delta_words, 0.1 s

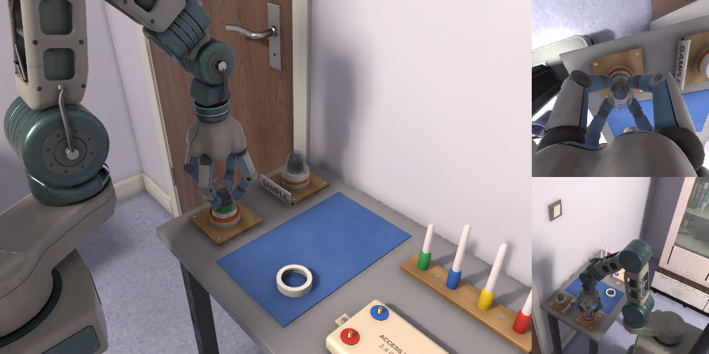R -108 514 715, 0 100 0, 94 0 -33, 39, tips 0 -28 157, 29 0 157, 0 30 157, -29 0 157. Camera 591, -2 56 83, 100 4 0

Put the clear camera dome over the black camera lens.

R down 5 tipaway 0 close 15t500504499i494500498m500494498r505500498
